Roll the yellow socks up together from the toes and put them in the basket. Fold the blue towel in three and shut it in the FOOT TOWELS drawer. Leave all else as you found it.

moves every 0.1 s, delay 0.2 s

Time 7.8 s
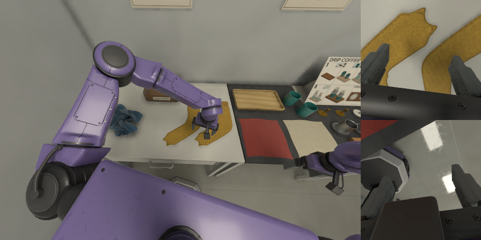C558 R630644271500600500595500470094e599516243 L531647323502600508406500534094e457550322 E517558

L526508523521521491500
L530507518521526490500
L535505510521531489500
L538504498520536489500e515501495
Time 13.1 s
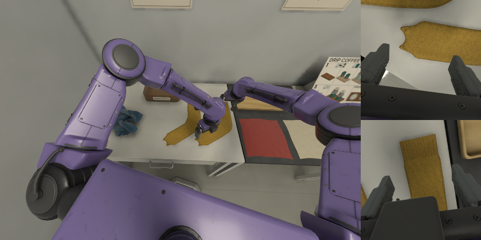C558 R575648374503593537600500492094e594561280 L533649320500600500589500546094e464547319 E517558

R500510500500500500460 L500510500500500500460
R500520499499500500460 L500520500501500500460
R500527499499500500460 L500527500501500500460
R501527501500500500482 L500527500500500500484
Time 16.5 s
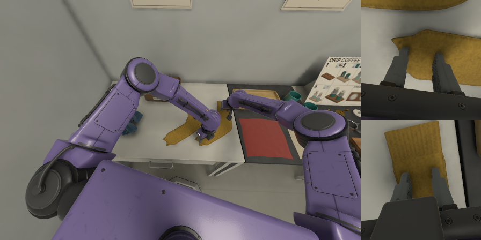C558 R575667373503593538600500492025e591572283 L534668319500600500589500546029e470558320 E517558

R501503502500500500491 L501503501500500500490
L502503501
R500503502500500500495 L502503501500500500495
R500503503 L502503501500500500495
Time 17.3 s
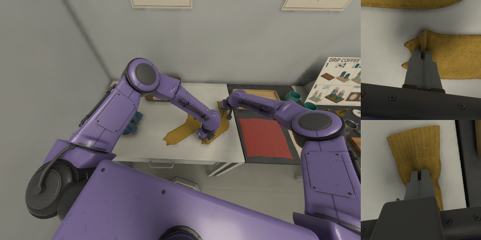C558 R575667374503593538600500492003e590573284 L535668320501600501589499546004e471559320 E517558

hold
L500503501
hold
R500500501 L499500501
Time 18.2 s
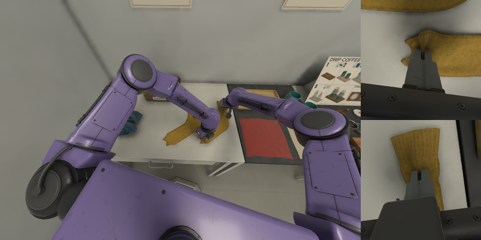C558 R573663374503593538600500492003e589569283 L532664319501600500589499546004e467555319 E517558

R449493508502497500500 L453492505e462485503
R445497510503497500500 L450497506500498501500e460487502
R444498510503497500500 L449498506500497501500
R443497508503497500500e467509508 L448498505499497500500
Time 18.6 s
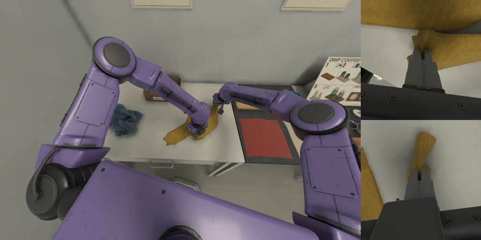C558 R558656377503592539600500494003e582564286 L518657321500600501588499548004e455546321 E517558

R444498507503497500500 L449499504499497500500
R449502506503498500500 L453502503500497501500
R456506505503498500500 L460506502
R470514500 L473513498
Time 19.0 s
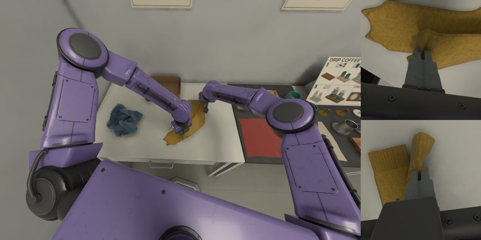C558 R536655380501591542600500497003e569567290 L499656323501600500586499551004e439542321 E517558

R484519496 L485519495e495510504
R495525493 L494525492
R499525492501500500513 L499526491
R500519494 L500519493
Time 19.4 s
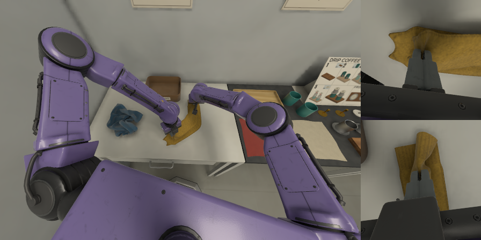C558 R524659380501590545600500499003e560572290 L488660323500600500585500552004e432542320 E517558

R500510496
L500502499
hold
hold
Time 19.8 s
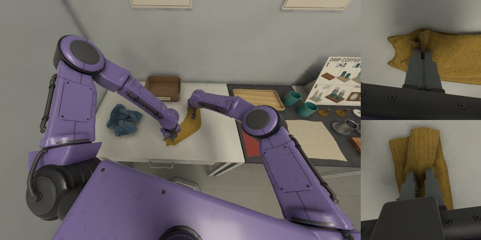C558 R523666378501589546600500499016e558575290 L487667320499600500585500552004e435546322 E517558

hold
hold
hold
R500500500
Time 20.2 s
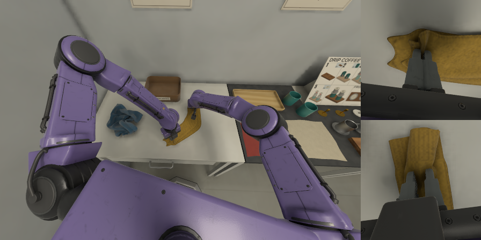C558 R523666378501589546600500499016e558575290 L487667320499600500585500552004e435547322 E517558

hold
hold
hold
R500500500
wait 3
R500501500500500500517 L500500500
R500502500
R501503500 L500499500
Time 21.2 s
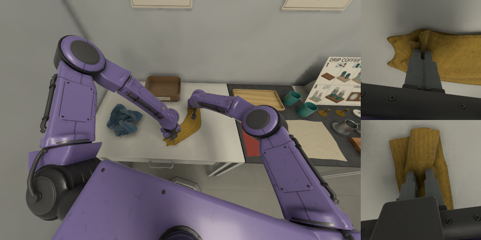C558 R523666378501589545600500499016e558574290 L487667320499600500585500552004e435546322 E517558

R501503500
R501500500500500500503
R503489500 L500499500
R509478499 L500498501
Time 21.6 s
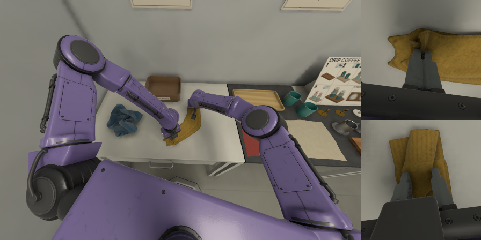C558 R523666378501589546600500499033e558575290 L487667320500600500585500552004e435546322 E517558

R526470499 L501495501
R545470498 L502494500
R562473498e549475492 L502493500
R569477495499499500504 L503492501
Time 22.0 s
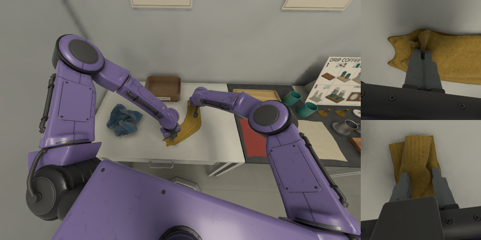C558 R527660378501589546600500499036e562568290 L487666320500600500585500552004e435546321 E517558

R568479487497499500500 L503491502
R561480475495498500512 L504490502
R550480457491496499500e550474472 L504488502
R541481442488494498512 L505487503
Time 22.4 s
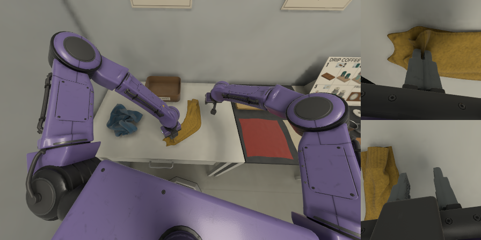C558 R553650374500590544600500500052e585555283 L488663321499600500585500552004e434543320 E517558

R536482432486493498500 L506488503
R534483430485493498500 L508489505498499502500
R532484432485494499500e537482459 L511491509493499512500
R531485435485494499500e534487458 L514492512486499523500
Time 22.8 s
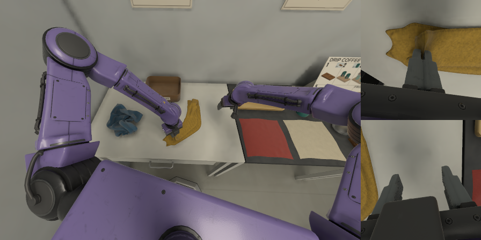C558 R569642353499595531600498508064e602545270 L490659322499600500585501552004e434541320 E517558

R531486437485494499500e530490458 L519493513481500531500
R530487440486494498500e525491460 L522494512479500533500
R525488448488495498500 L522499510480500530500
R519490458490496498500 L518505510483500526500
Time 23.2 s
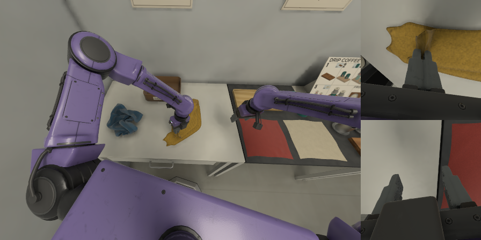C558 R580637332499599516599499515064e612541257 L494656326475596486581528551004e448546322 E517558

R513492470492497499500 L514513509486500522500
R510495479494498499500 L512517509489500518510
R508497484495499499500 L510517508491500515504
R506498488 L508513506494500512504
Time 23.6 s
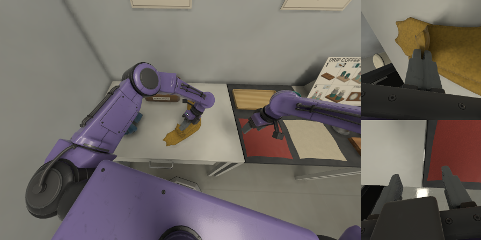C558 R587633315500600504598500520064e618539246 L502657330444575465564566540004e473564319 E517558

R503498493498499500500 L503506503497500507500
R501499497 L501499503499500503511
L506493507
L513491511501500499500
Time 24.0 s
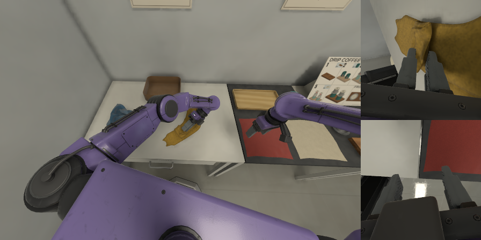C558 R589632310500600500598500522064e619538242 L505662331433562458552579532018e485584311 E517558

L517486512504500495500
L515482510507500491500
L507480506509500487500
L498481501510500484500
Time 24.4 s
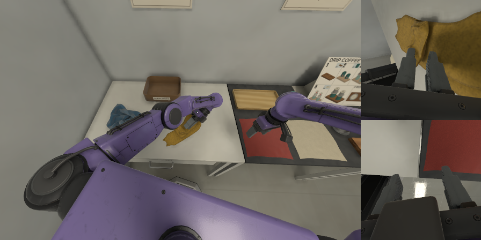C558 R590632310500600500598500522064e619538242 L509659335434563459554578533020e488588308 E517558

L494482498511500482500
L491483496511500481518
L480488492512500479500e443440511
L468492487514500477523e430443507
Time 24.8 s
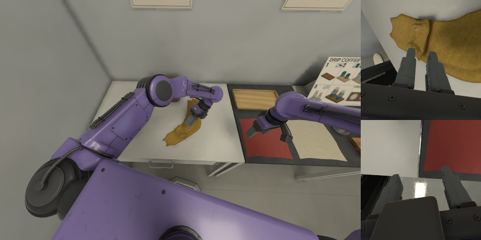C558 R590632310500600500598500522064e619538242 L510651336450581470569558543020e475558317 E517558

L458496482515500475500e420447500
L453499479516500473516e417454491
L450500478516500473500e417462482
L453499477516500474500e423470474
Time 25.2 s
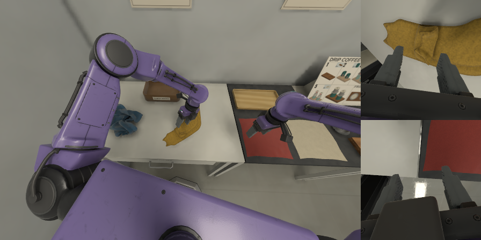C558 R589632310500600499598500522064e619538242 L500649332473595485581531550054e455541319 E517558

L470499481510501481500e448482479
L487499488e476492489
Le496498498
L501501500
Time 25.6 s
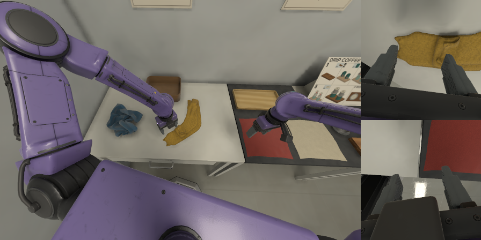C558 R590632310500600500598500522064e620538242 L483648325505600504585493553070e427529311 E517558

hold
L500503499500500501474
L502519492498500503500
L506539486496499506481e540519520
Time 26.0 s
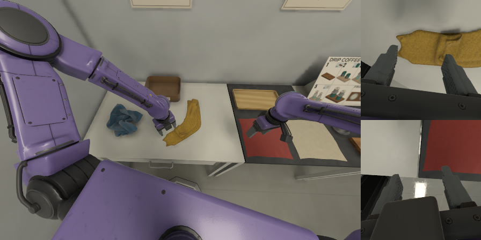C558 R589632310500600500598500522064e619538242 L482648324507600504585492552070e426529311 E517558

L508546486496499506500e544526522
L506541491498500504495e535525517
L503529496e522519511
L500521498500500500489
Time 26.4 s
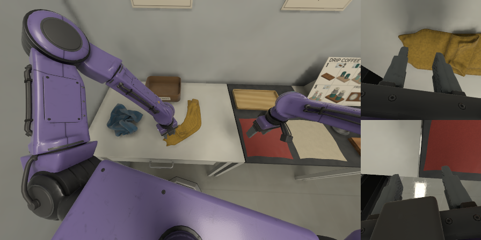C558 R590632310500600500598500522064e619538242 L484660320501600501585499553040e438534316 E517558

L500511500
L500505501500500500490
L501501501
L501501502500500500493
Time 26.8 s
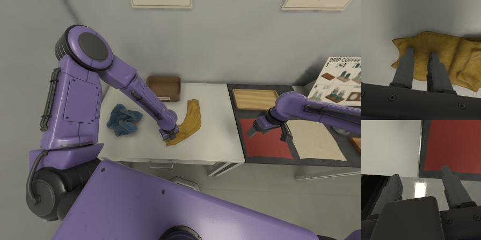C558 R590632310500600500598500522064e619538242 L485668320500600500585500553014e444540320 E517558

L502502502500500500500
L501501501500500500495
L500495500
L498487499
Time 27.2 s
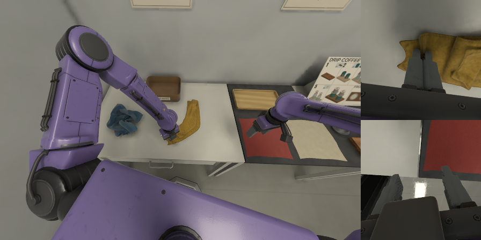C558 R590632310500600500598500522064e619538242 L485668320500600500585500553005e444540320 E517558

L495474498
L493465496499500501500
L498468500495500510500
L507478506488500520500e516506504
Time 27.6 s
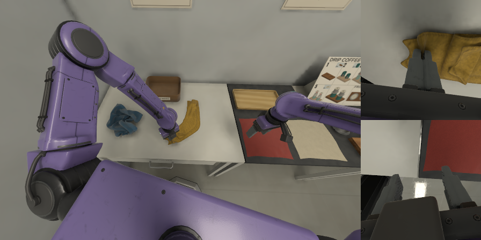C558 R589632310500600499598500522064e619538242 L485664319500600500585500553004e441537318 E517558

L517487511481500529500e545525513
L525492514478499533500e563538513
L526497513478499533500
L524501511480500530500
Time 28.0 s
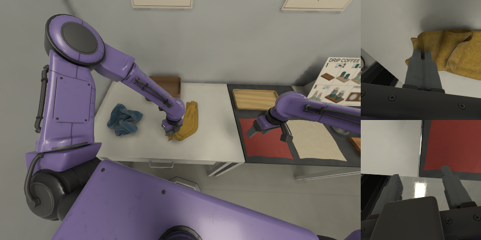C558 R590632311500600500598500522064e620538243 L487654322479597488582524552004e446537318 E517558

L520508510484500525500
L516514510487500521500
L514518510489500518500
L512518509490500516510
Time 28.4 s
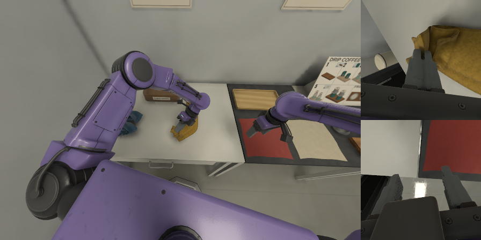C558 R589632310500600500598500522064e619538242 L495654326444575465563566540003e471556319 E517558

L508511506494501511500
L503502502498501505507
L503495504
L507492506
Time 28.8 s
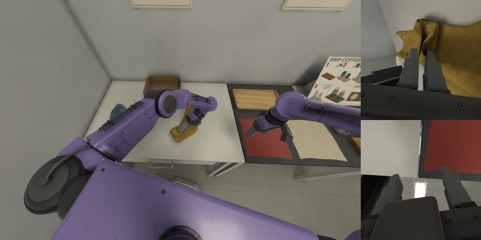C558 R589632310500600500598500522064e619538242 L500661328430556456548583530013e484580312 E517558

L514489510501500499500
L517486512503500496500
L512484509506499491500e493473509
Re501501500 L504482505509499486500e477448520
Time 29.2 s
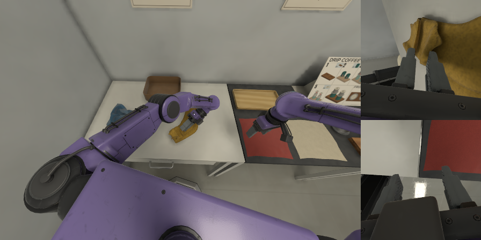C558 R590632310500600500598500522064e619538242 L504657331430557457548582530020e487582310 E517558

L499481501511500483500e467438522
L497481499513501480517
L493482499516500476500
L488484498519500470525
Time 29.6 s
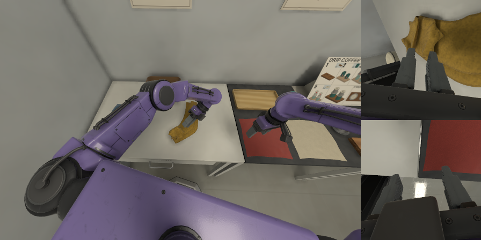C558 R590632310500600500598500522064e619539242 L506652333440570462559571538020e480567316 E517558

L482488497521500466500
L478491495522501464521e413452494
L476493494522501464500
L478492493521501465500
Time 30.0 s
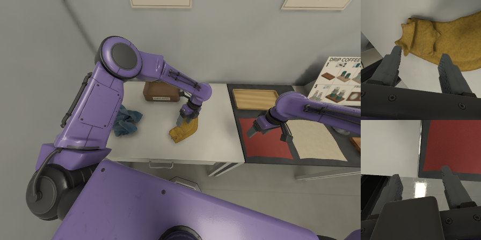C558 R589632310500600500598500522064e619539242 L502646333469594483579535550059e457542319 E517558

L486494493514501475500
hold
L500500498
hold
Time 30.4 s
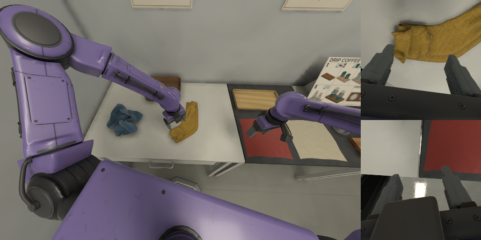C558 R590632310500600500598500522064e620539242 L494643331514599509584483552081e428531312 E517558

hold
L495516492503497496487e504500501
L491530484505495492480e510502504
L491539479505495491500e507513510
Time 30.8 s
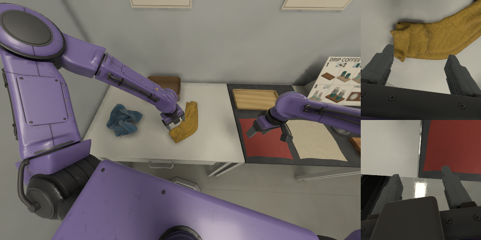C558 R589632310500600500598500522064e619539242 L494643331514598510584483552080e427530312 E517558

L494538482504496493500e496529517
L498537490502497495500e492538519
L501533498502499497487e495537517
L502525502502500497500e493532512
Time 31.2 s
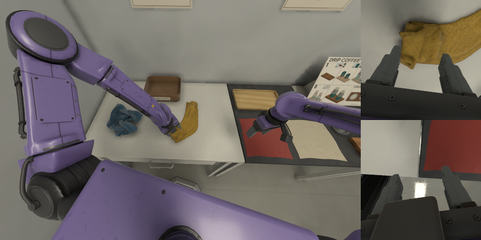C558 R590632310500600500598500522064e619539242 L491655325522596516579473556061e429535316 E517558

L503516503504500496483e486528508
L504508503505500493500
L504503503506500492490
L504502503507500491490
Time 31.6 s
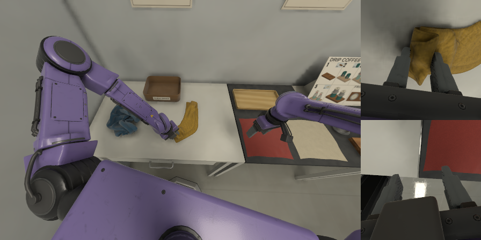C558 R590632310500600500598500522064e619539242 L492665324527595519576467556031e425548321 E517558

L504501503507500491490
L503501503505500493490
L501499502503500496495
L493495498498500503495
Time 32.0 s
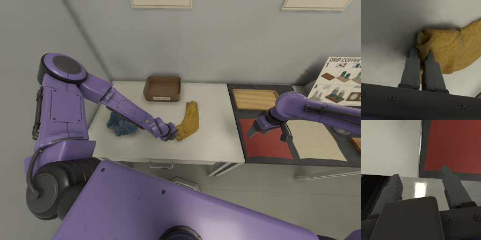C558 R590632310500600500598500522064e620539242 L493667325536589526572455552011e416557320 E517558

L484490493493500510500
L472484488487500518500
L463480485483500522500
L464479489484499523490e568424476
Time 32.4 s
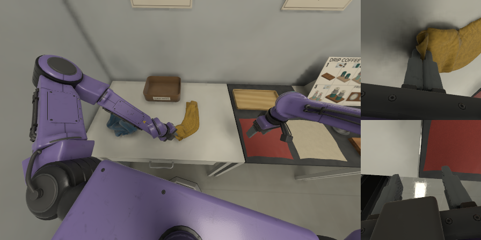C558 R590632310500600500598500522064e620539242 L490665324533592523574460554005e419548319 E517558

L470480494486498521500e547450478
L478483496486498520500e519481490
L488488500482498524500e510507506
L500492505477498529500
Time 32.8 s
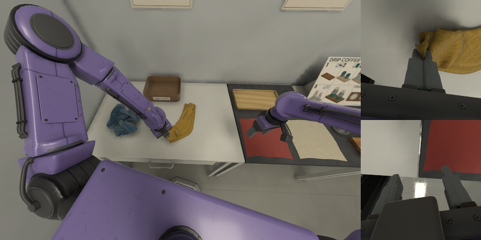C558 R589632310500600500598500522064e619539242 L478658321509599507580488559005e434529313 E517558

L511494509473498533500
L519495511473498532500
L520499510476498529500
L517505509480499525500
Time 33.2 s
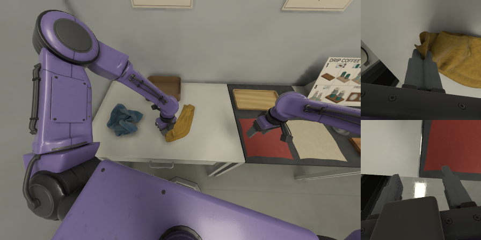C558 R590632310500600500598500522064e620539242 L478654323469592477573538557004e450539319 E517558

L512513509483499520500
L510518508486499517510
L509519508488499515503
L508515507491500512514
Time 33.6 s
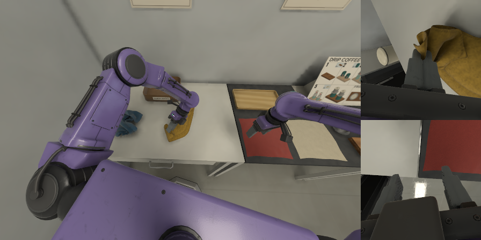C558 R590632310500600500598500522064e619539242 L484657327444569454554572543004e469560321 E517558

L504507504495501507500
L501499502498501503522
L504493505
L510490510501500499500
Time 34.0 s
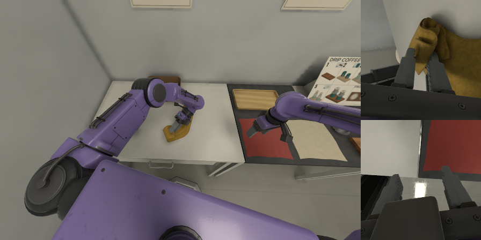C558 R589632310500600500598500522064e619539242 L486662328436556448544583535023e475572319 E517558

L515487513503500497500
L515484513507500493500
L508478508513499485500
L500473503518499478516
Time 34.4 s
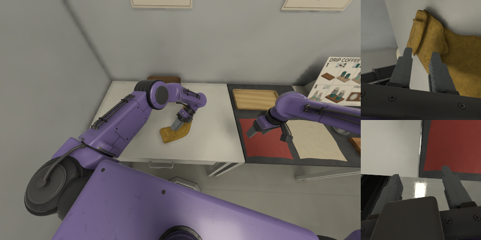C558 R590632310500600500598500522064e619539242 L490658331436557448545582536029e477572318 E517558

L492473498522500473500e443419501
L487479496525501470534
L483485494526501468500
L480489494526500467540
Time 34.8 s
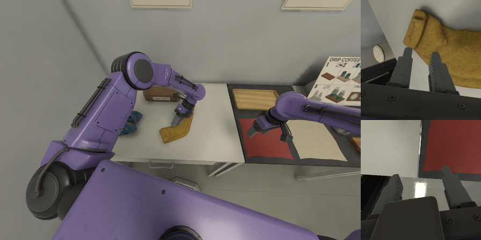C558 R590632310500600500598500522064e619539242 L491650333453580462561560551029e465549319 E517558

L478490492526500467540
L478490491525500468540
L485492491518501476516
L494495493509501487500
